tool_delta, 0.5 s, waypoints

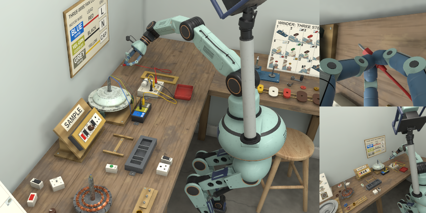R -156 1034 1925, -62 64 -46, 48 77 42, 0, tips 0 -5 143, 10 2 145, -9 2 145. Base. Camera 1894, 2 57 82, 100 -3 0

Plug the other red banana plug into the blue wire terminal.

R455413429489507470520t500516489i472487479m529487478 B500500500
